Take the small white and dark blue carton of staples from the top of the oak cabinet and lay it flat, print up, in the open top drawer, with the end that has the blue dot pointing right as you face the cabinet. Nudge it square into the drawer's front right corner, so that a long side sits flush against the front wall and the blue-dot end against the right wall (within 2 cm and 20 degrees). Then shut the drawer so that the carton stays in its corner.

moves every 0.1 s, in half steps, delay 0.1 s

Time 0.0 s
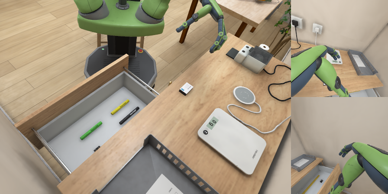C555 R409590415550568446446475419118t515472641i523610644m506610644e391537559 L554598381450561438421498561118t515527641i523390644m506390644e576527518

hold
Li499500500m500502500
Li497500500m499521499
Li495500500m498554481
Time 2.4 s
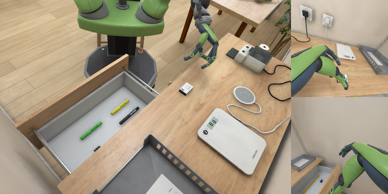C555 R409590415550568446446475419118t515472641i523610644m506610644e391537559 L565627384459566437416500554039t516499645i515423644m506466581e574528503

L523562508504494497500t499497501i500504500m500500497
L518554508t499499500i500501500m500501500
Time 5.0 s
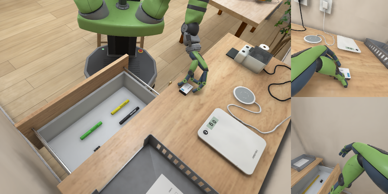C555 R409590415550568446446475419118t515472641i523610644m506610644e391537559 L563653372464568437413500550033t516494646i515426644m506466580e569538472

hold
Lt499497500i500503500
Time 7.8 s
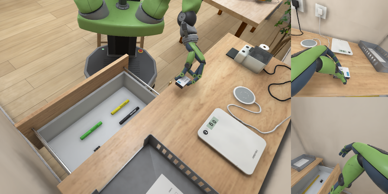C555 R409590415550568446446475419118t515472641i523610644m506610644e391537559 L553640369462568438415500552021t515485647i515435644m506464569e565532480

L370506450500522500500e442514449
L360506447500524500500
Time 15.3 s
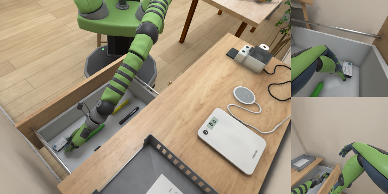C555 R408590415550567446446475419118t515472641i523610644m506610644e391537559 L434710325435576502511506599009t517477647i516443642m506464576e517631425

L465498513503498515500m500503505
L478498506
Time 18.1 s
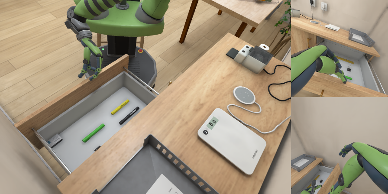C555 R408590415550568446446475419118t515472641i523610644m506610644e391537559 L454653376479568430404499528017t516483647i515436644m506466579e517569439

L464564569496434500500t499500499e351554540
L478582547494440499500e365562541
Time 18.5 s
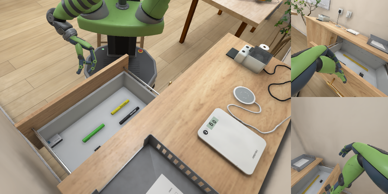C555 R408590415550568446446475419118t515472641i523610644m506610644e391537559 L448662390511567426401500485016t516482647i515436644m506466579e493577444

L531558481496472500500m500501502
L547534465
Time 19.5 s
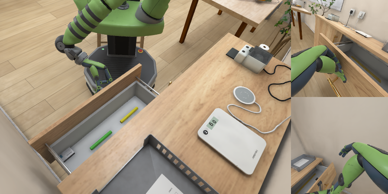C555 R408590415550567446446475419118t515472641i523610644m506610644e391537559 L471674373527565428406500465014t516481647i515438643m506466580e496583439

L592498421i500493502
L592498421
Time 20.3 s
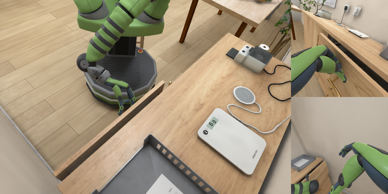C555 R408590415550567446446475419118t515472641i523610644m506610644e391537559 L496674349527565428406500465015t516481647i515436644m506466580e512584432

L549498461i500494501m500500502
L541498468
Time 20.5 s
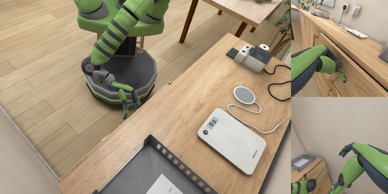C555 R408590415550567446446475419118t515472641i523610644m506610644e391537559 L503674344527565428406500465015t516481647i515435644m506466580e515585431

L533498475
L525498480i500497501
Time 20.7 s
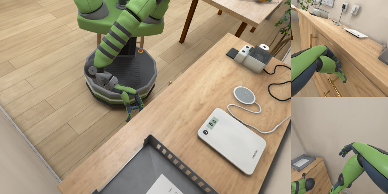C555 R408590415550567446446475419118t515472641i523610644m506610644e391537559 L506674341527565428406500465016t516481647i515433644m506466581e517586430

Li500503500
R503498502 L512496491i501503501
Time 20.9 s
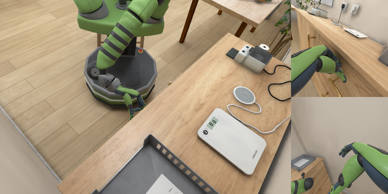C555 R408590415550567446446475419118t515472641i523610644m506610644e391537559 L508674340527565429406500465017t516481647i514431644m506466581e518586430

Li501502501
R503498502 Li502501501
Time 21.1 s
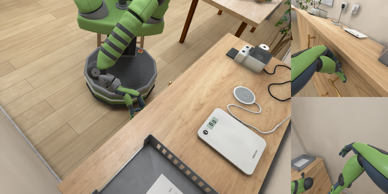C555 R408590415550567446446475419118t515472641i523610644m506610644e391537559 L508674339527565429406500465016t516481647i514435644m506466581e518586430

hold
hold
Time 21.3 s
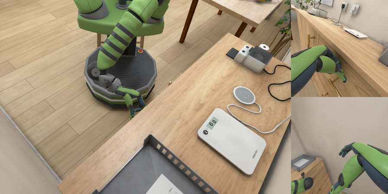C555 R408590415550567446446475419118t515472641i523610644m506610644e391537559 L508674339527565429406500465015t516481647i514436644m506466581e518586430

hold
L494490506t499503499i501496501
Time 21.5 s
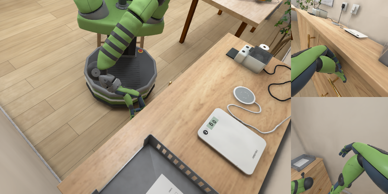C555 R408590415550567446446475419118t515472641i523610644m506610644e391537559 L508674339527565429406500465014t516481647i515437644m506466581e518586430

L481482521t499509498i502490500
L462470543t499515498i502482500
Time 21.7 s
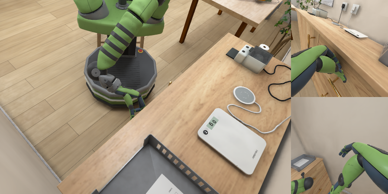C555 R408590415550567446446475419118t515472641i523610644m506610644e391537559 L508674339527565429406500465014t516481647i515437644m506466581e518586430

L445464561t499520497i501479499
L436460569t499522496i499483500
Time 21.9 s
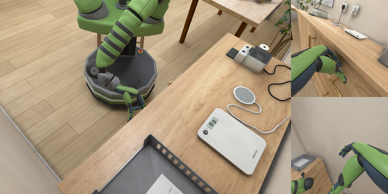C555 R408590415550568446446475419118t515472641i523610644m506610644e391537559 L506672342527564428406500465023t517485647i517428644m506466581e517584431

R502498501 L437460572t499521496i498486500
L443466564t499518499i498486500
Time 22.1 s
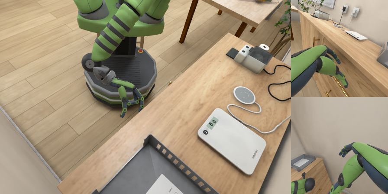C555 R408590415550567446446475419118t515472641i523610644m506610644e391537559 L501669347526564428406500466042t516497645i517414644m506466582e515580433

L455470552t500515500i500485500m500500499
L472482534t500518498i500483500m501501499
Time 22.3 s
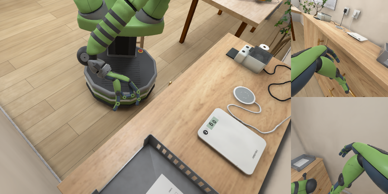C555 R408590415550567446446475419118t515472641i523610644m506610644e391537559 L497667351526564428406500466054t516507644i515409644m506466582e513577435

Lt500515496
R503498504
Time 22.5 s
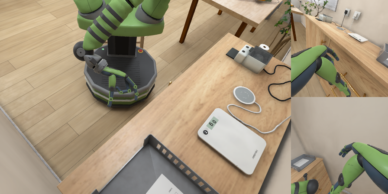C555 R408590415550568446446475419118t515472641i523610644m506610644e391537559 L493664356526564428406500466072t516518645i515395644m506466582e512576436

hold
hold
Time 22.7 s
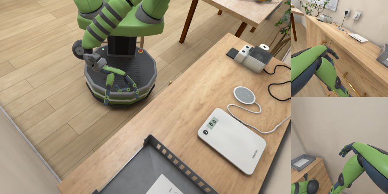C555 R408590415550568446446475419118t515472641i523610644m506610644e391537559 L492664357526564428406500466082t515526642i515390644m507467581e512575437

hold
hold
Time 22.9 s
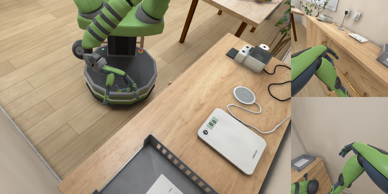C555 R408590415550567446446475419118t515472641i523610644m506610644e391537559 L492664357526564428406500466085t515528641i515390644m507467581e512575437

hold
L501498503
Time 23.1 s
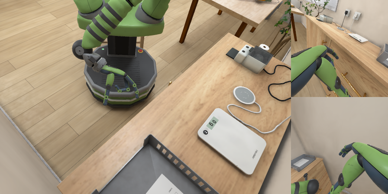C555 R408590415550567446446475419118t515472641i523610644m506610644e391537559 L492664357526564428406500466085t515528641i515390644m507467581e512575437

hold
hold
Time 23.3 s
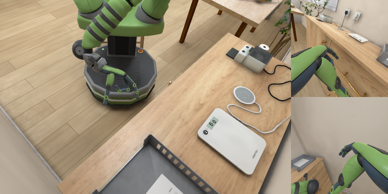C555 R408590415550567446446475419118t515472641i523610644m506610644e391537559 L492664357526564428406500466085t515528641i515390644m507467581e512575437

hold
hold
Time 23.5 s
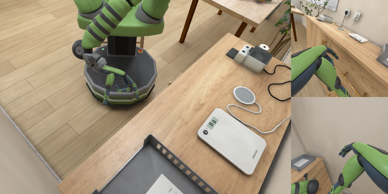C555 R408590415550567446446475419118t515472641i523610644m506610644e391537559 L492664357526564428406500466085t515528641i515390644m507467581e512575437

hold
hold
L502498501
done
